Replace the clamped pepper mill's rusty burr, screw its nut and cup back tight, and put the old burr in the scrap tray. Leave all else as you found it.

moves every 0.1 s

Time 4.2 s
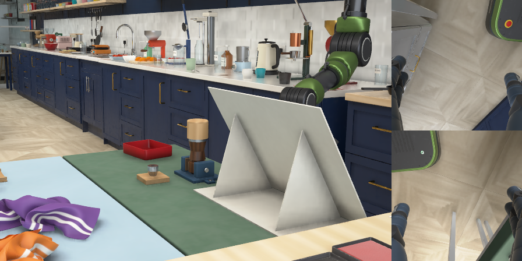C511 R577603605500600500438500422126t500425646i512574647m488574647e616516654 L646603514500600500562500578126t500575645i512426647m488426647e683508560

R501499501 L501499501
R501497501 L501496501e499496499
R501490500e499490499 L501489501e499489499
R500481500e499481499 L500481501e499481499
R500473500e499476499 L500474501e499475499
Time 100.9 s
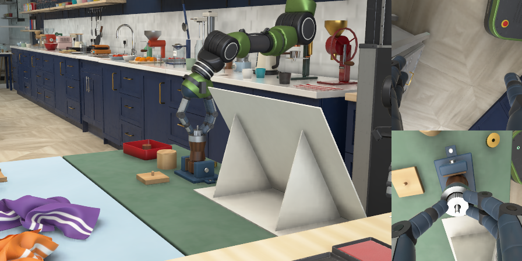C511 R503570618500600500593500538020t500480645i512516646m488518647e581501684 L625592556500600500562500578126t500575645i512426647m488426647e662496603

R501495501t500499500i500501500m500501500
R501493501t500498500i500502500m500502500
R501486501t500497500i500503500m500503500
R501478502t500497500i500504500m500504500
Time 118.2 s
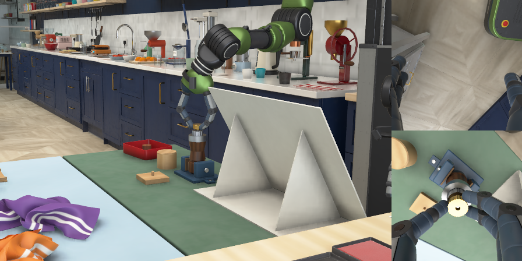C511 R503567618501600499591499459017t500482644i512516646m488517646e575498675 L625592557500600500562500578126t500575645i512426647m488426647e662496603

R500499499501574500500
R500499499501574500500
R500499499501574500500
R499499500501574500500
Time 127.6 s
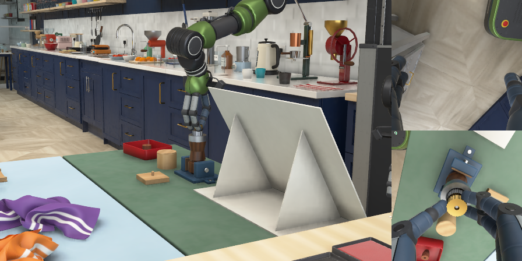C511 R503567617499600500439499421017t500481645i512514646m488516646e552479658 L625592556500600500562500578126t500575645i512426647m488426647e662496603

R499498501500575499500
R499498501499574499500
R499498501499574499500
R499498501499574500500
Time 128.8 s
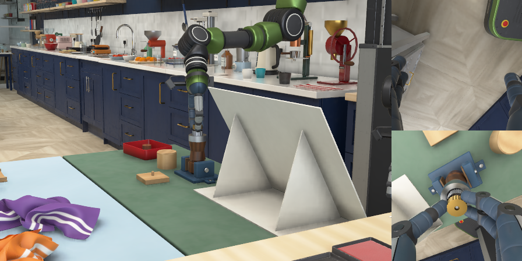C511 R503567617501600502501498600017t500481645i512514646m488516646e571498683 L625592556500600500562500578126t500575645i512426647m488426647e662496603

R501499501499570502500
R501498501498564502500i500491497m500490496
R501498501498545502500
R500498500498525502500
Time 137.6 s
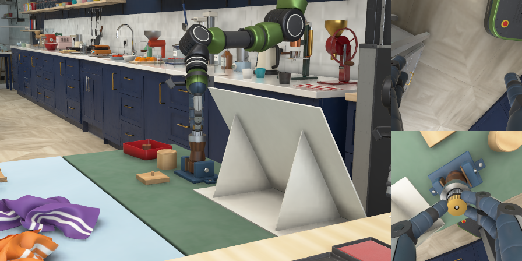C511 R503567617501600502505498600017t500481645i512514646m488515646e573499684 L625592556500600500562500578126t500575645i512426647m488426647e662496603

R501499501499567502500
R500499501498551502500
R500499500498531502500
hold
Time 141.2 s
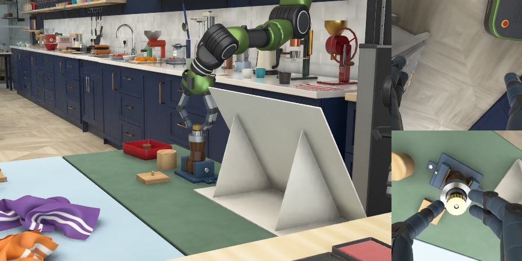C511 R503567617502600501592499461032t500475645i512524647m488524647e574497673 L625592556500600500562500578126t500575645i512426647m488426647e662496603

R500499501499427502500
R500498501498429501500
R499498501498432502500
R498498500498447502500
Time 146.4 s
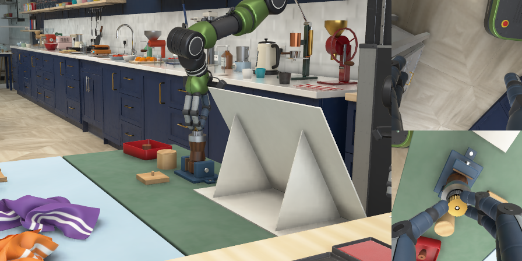C511 R503567617500600500452500412017t500481645i512513646m488517646e553479657 L625592556500600500562500578126t500575645i512426647m488426647e662496603

R497496501500464500500t500498500i500502500m500502500
R499496502499449500500t500498500i500502500m500504500
R500496502500442500500t500498499i500503499m500505500
R502489502500437501500t500489500i500516500m500513500
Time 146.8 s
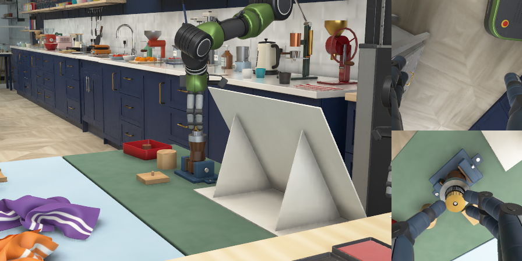C511 R502566617501600499497499400025t500477645i512518646m488520646e559484660 L625592556500600500562500578126t500575645i512426647m488426647e662497603

R501482503500435501500t500480500i500527499m500520500
R494477511500435501500t500474501i500530500m500526500
R485478522501438501500i500522500m500522500
R473486535501443501500t500489500
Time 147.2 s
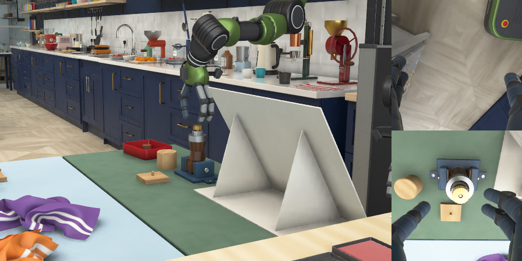C511 R501560619501600499564499423076t500452646i512547646m488545647e570494670 L625592556500600500562500578126t500575645i512426647m488426647e662497603

R465497544501448501500i500504500
R462512547500454501500
R462524546500459501500
R467534541499465501500
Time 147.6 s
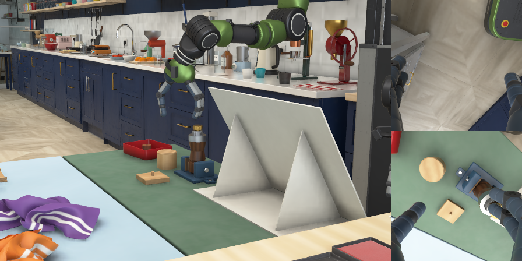C511 R489562633501600500595499468085t500448645i512551646m488551646e573499681 L625592557500600500562500578126t500575645i512426647m488426647e662496603

R473539534499470501500
R481539525499475501500
R487537518500480501500
R493531511500486501500
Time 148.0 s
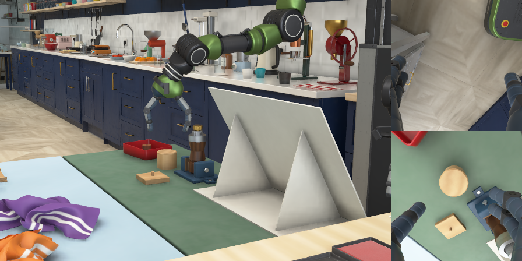C511 R481574643500600500600500499085t500448645i512551646m488551646e571499686 L625592557500600500562500578126t500575645i512426647m488426647e662496603

R496524506500491501500
R499515503
R501507501499498500500
R502502501
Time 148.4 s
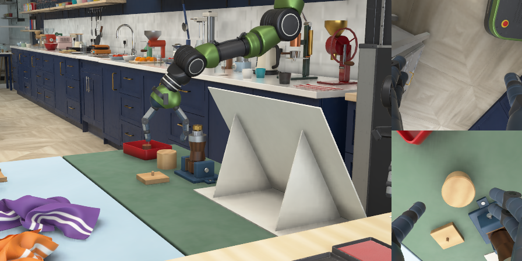C511 R479581644500600500600500507085t500448645i512551646m488551646e569498686 L625592556500600500562500578126t500575645i512426647m488426647e662496603

hold
hold
hold
R501508501t500505500i500494500m500495500
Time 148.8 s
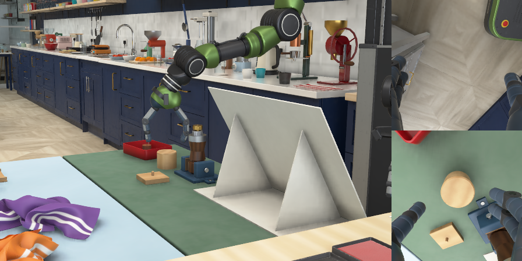C511 R480581644500600500600500507085t500448645i512551646m488551646e569498686 L625592557500600500562500578126t500575645i512426647m488426647e662496603

R501517501
R501527502t500505500m500495500
R501532502t500505500i500495500m500495500
R501530501t500505500i500495500m500495500
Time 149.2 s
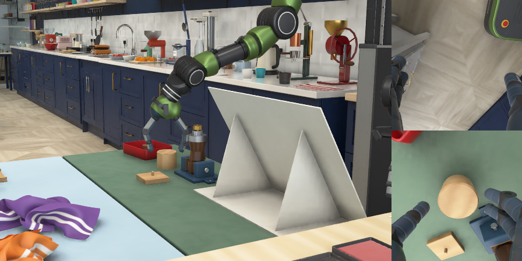C511 R480588644500600500600500507074t500454645i512545646m488545646e566497684 L625592557500600500562500578126t500575645i512426647m488426647e662496603

R502525501t500505500i500495500m500495500
R501516500t500505500i500495500m500495500
R502510501t500505500i500495500m500495500
Rt500505500i500495500m500495500
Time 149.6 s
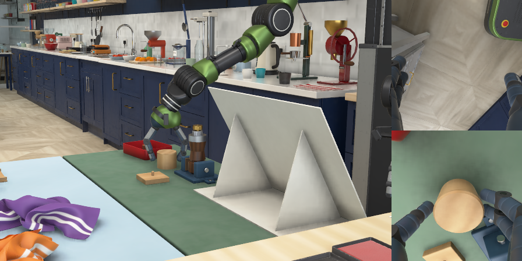C511 R480596644500600500600500507062t500460645i512539646m488539646e562495682 L625592556500600500562500578126t500575645i512426647m488426647e662496603

Rt500505500i500495500m500495500
Rt500505500i500495500m500495500
Rt500505500i500495500m500495500
Rt500501500i500500501m500499500
Rt500506499i500496500m500495500
Rt500513497i500491498m500491498
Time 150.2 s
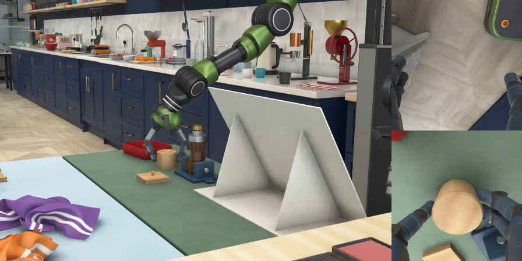C511 R480596644500600500600500507053t500465645i512534647m488535647e562495682 L625592557500600500562500578126t500575645i512426647m488426647e662496603

Rt500518496i500487497m500487498
Rt500516496
Rt500517496i500486497m500486497
R501498500
R501496500
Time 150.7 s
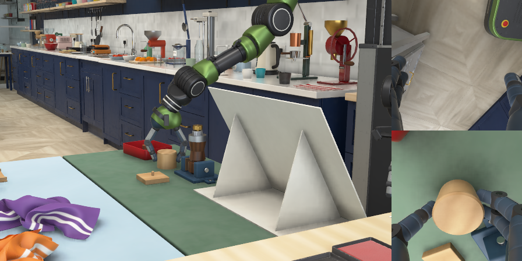C511 R480596644500600500600500507051t500466645i512533647m488535646e562495682 L625592556500600500562500578126t500575645i512426647m488426647e662496603

R501490500
R501482501
R502473500500498500500
R502463499500495500500
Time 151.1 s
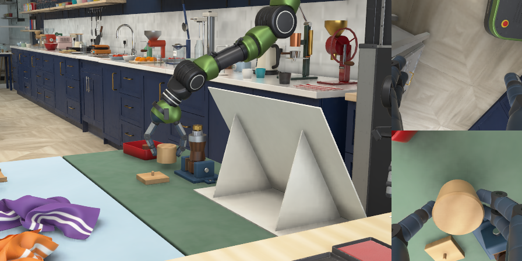C511 R480590644500600500600500508051t500466645i512533647m488535646e565496683 L625592556500600500562500578126t500575645i512426647m488426647e662496603

R505454496500492500500
R509446491500489500500
R514441485500488500500
R519440480500486500500
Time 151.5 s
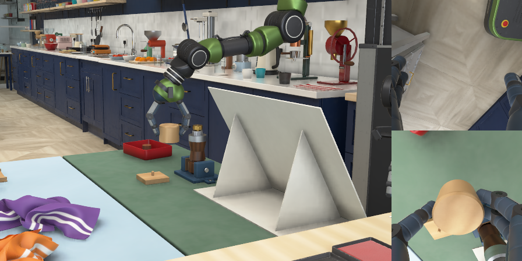C511 R483573641500600500598500519051t500466645i512533646m488535646e573500687 L625592557500600500562500578126t500575645i512426647m488426647e662496603

R524443474500486500500
R527447470500485500500
R531457466500485499500
R534470462500485499500
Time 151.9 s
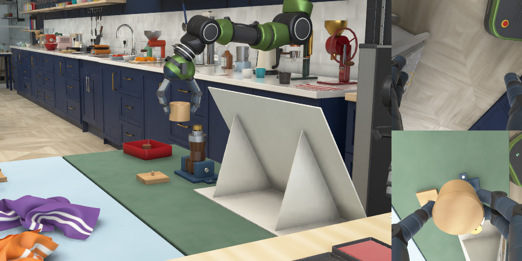C511 R491557631499600500593501536051t500466645i512533646m488535646e578501688 L625592556500600500562500578126t500575645i512426647m488426647e662496603

R534484462500485499500
R531494464500486500500
R525501472500487500500
R518507481500488500500
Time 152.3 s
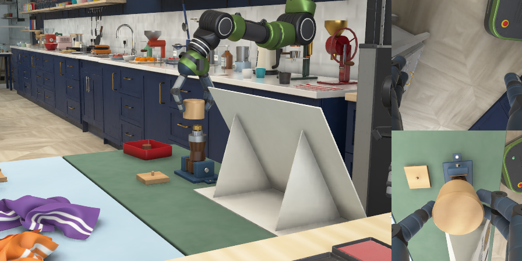C511 R501555620499600501587500550051t500466645i512533646m488535646e581502686 L625592556500600500562500578126t500575645i512426647m488426647e662496603

R511509489499491499500
hold
R502503499499498500500
hold
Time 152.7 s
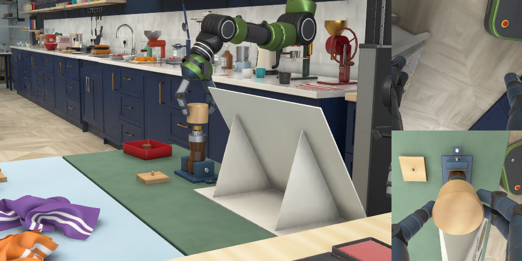C511 R502557618500600500583500555051t500466645i512533646m488535646e581502686 L625592556500600500562500578126t500575645i512426647m488426647e662496603

hold
hold
R501503500
R502506499
R501512499
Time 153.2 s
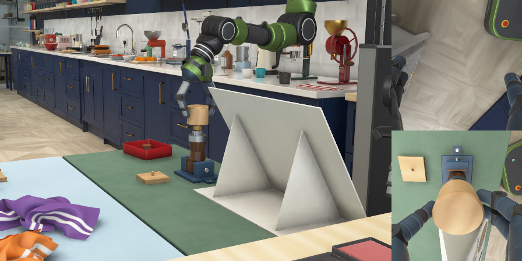C511 R503559618500600500583500555051t500466645i512533646m488535646e581502686 L625592556500600500562500578126t500575645i512426647m488426647e662496603

R501515499
R501517500
R501515501
R501513501
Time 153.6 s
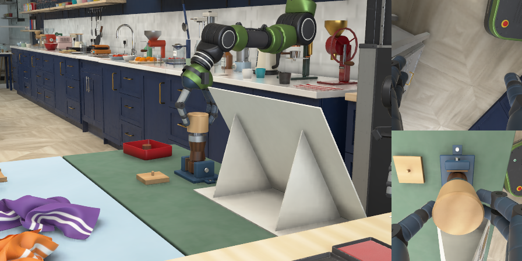C511 R503564617500600500583500555051t500466645i512533646m488535646e581502686 L625592556500600500562500578126t500575645i512426647m488426647e662496603

R501510501
R501508501
R501505501
hold
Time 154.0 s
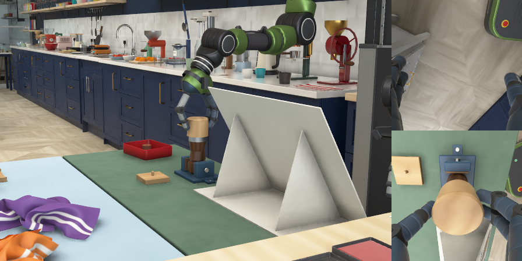C511 R502567617500600500583500555051t500466645i512533646m488535646e581502686 L625592557500600500562500578126t500575645i512426647m488426647e662496603

R501501501
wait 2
R501501500500511500500
R501501500500524500500
R501501500500542500500
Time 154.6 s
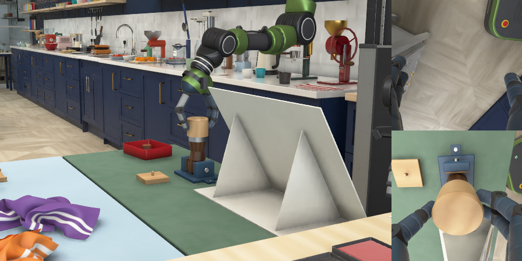C511 R503567617500600500588500547051t500466645i512533646m488535646e581501685 L625592557500600500562500578126t500575645i512426647m488426647e662496603

R501501500500556500500
R501501500500566500500
R501501500500572501500
R501501500501574501500
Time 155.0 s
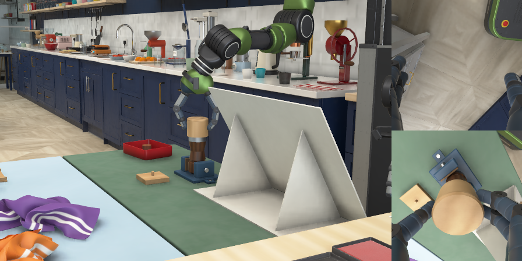C511 R503567618501600499598499483051t500466645i512533646m488534646e577499678 L625592557500600500562500578126t500575645i512426647m488426647e662496603

R501501499501574501500
R500501499501574500500
R500501499501574500500
R499501500501575500500
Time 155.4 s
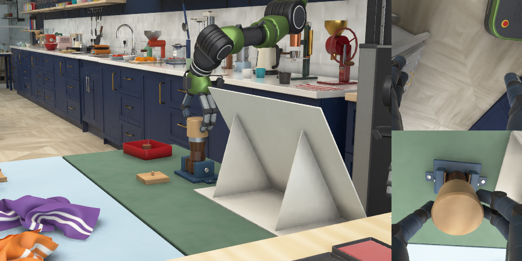C511 R503567618500600499554499416051t500466645i512533646m488534646e568492667 L625592557500600500562500578126t500575645i512426647m488426647e662496603

R499501500501575500500 L500500500
R499501500501575500500
R499501500501574499500
R499500501500574499500
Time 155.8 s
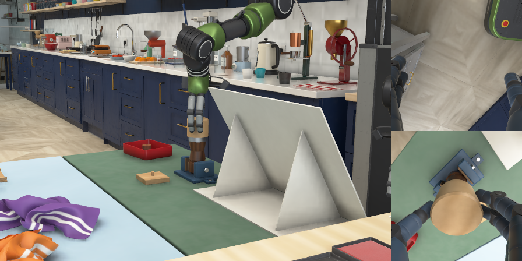C511 R503567617499600500474500403051t500465645i512532646m488533646e556481658 L625592556500600500562500578126t500575645i512426647m488426647e662496603

R499500501500574499500
R499501502500575499500t500518497i500489498m500489499
R499501502499575499500
R499501502499575500500
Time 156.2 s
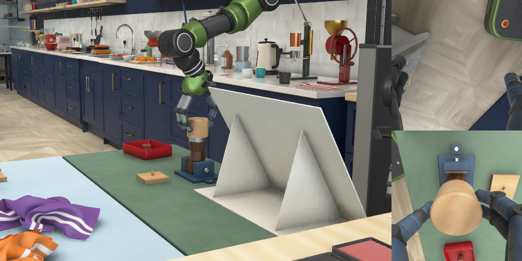C511 R503567617500600500411500454051t500464645i512531646m488533646e548477660 L625592556500600500562500578126t500575645i512426647m488426647e662496603

R499501502499574500500
R500501502499574500500
R500501502499574499500
R500501502499575499500
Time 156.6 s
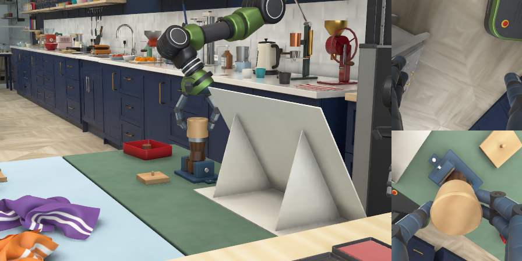C511 R503567617499600501406499534051t500464645i512531646m488533646e554487671 L625592556500600500562500578126t500575645i512426647m488426647e662496603

R500501502499575500500
R501501502499575500500
R501501502499575501500
R501501501499574501500
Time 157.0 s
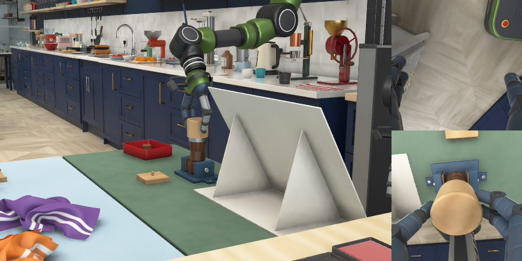C511 R503567617500600501462499592051t500465645i512532646m488533646e566496681 L625592556500600500562500578126t500575645i512426647m488426647e662496603

R501501501499574501500
R501501501499571501500
R501501501499568501500
R501501500498554501500
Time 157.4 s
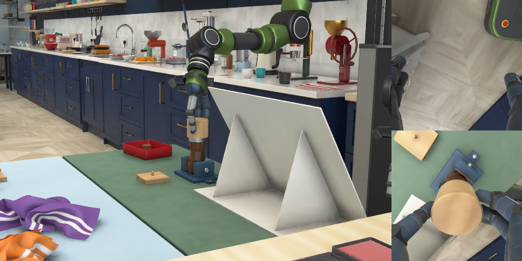C511 R503568617501600501540499592051t500465645i512532646m488533647e577501685 L625592556500600500562500578126t500575645i512426647m488426647e662496603

R501501500499533502500
R501501500499515501500
hold
hold
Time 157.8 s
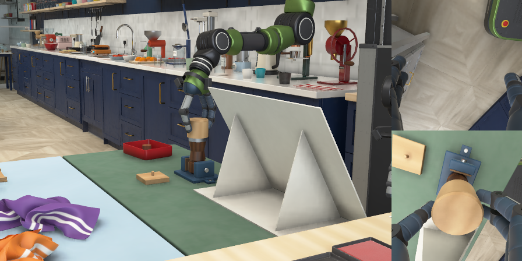C511 R503568617500600500565500576051t500466645i512533646m488534647e580502686 L625592557500600500562500578126t500575645i512426647m488426647e662496603

hold
R501501501500498501500t500512498i500491498m500490498
R501501501500495500500t500503500i500497500m500497500
R501501501500486500500t500499500i500501500m500501500
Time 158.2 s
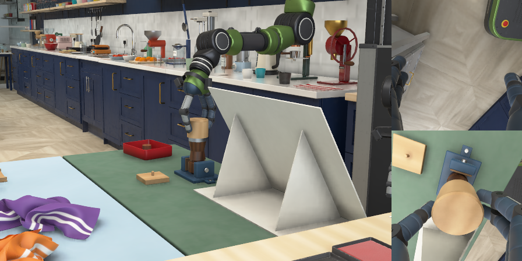C511 R503568617500600500562500578052t500465645i512534646m488535647e580502686 L625592556500600500562500578126t500575645i512426647m488426647e662496603

R501501501500474500500t500498500i500502500m500502500
R501501501500458500500t500497500i500503500m500503500
R501499501500444500500t500496500i500504500m500504500
R500498501500435500500t500496500i500504500
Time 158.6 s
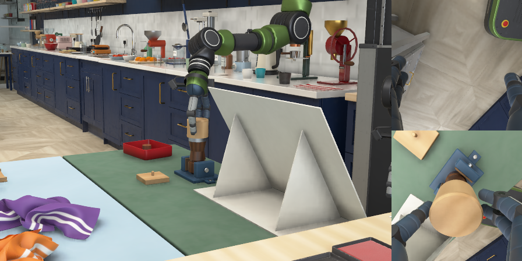C511 R503568618500600501520499598060t500461645i512537646m488538647e577501685 L625592556500600500562500578126t500575645i512426647m488426647e662496603

R500497500499429500500t500496500
R500497500499427500500t500498500
R500498500499427499500
R500498500499427499500
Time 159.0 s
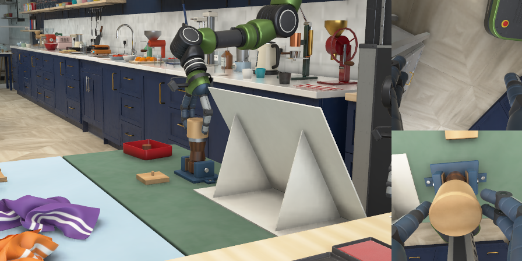C511 R503568618499600501452499588064t500458645i512539646m488540647e566496680 L625592556500600500562500578126t500575645i512426647m488426647e662496603

R500497500500427499500
R501497500500427499500
R502497500501427499500
R502497501501427499500
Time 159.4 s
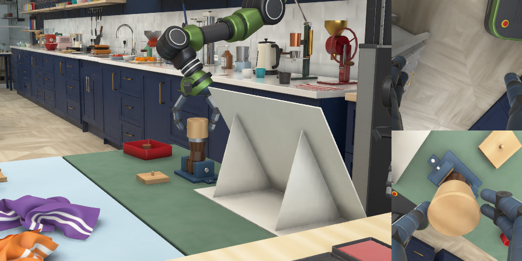C511 R502568617499600499401499514064t500458645i512539646m488540647e553486670 L625592556500600500562500578126t500575645i512426647m488426647e662496603

R502497501501426499500
R502497501501426500500
R502497501501427500500
R502497501501427500500
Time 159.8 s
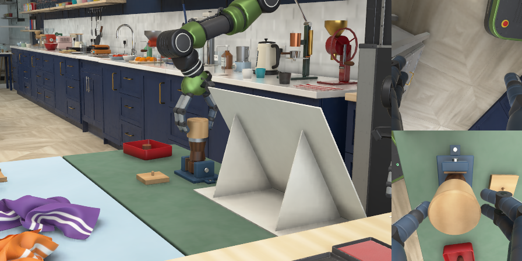C511 R502568617500600499416499445064t500458645i512539646m488540647e549478660 L625592556500600500562500578126t500575645i512426647m488426647e662496603

R502497501502427501500
R502498502502426501500
R502498502501426501500
R501498502501426501500
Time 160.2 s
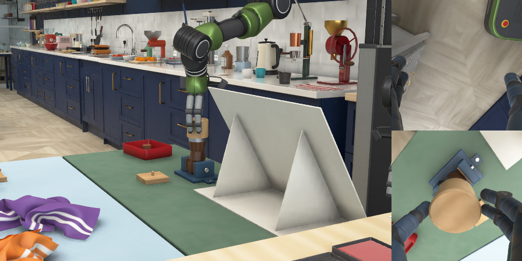C511 R502567617501600499494499400064t500458645i512539646m488540647e557482659 L625592556500600500562500578126t500575645i512426647m488426647e662496603

R501498502500427501500
R501498502500427502500
R501498502500427502500
R501498501500426502500
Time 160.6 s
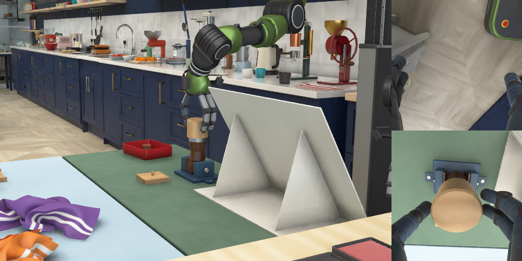C511 R503567617502600500569498427064t500458645i512539646m488540647e569492667 L625592556500600500562500578126t500575645i512426647m488426647e662496603

R501498501500426502500
R501498501499427502500
R500498502499427502500
R500498501499430502500
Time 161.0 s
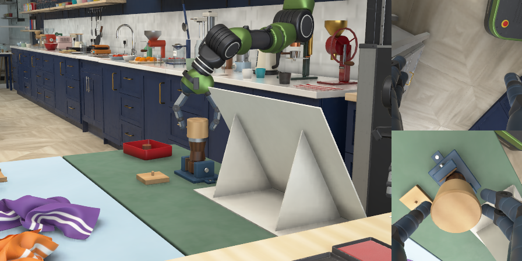C511 R503567617502600501600498502064t500458645i512539646m488540647e578499679 L625592556500600500562500578126t500575645i512426647m488426647e662496603

R499498501498433501500
R499498500498448502500
R498498500498468502500
hold
